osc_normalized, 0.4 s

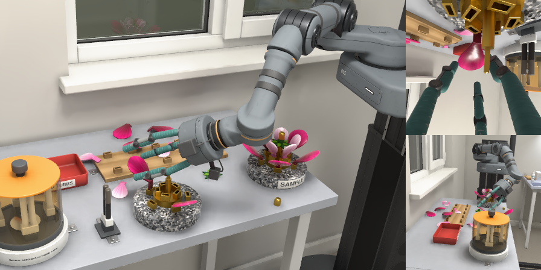R 757 132 117, 73 -47 -50, 6 77 -63, 64. Base. Camera 950 1155 746, -28 -84 -47, -96 28 7

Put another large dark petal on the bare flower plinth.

[0.001, 0.004, -0.031, 0.000, 0.000, 0.000, 0.19, 0.000, 0.000, 0.000]
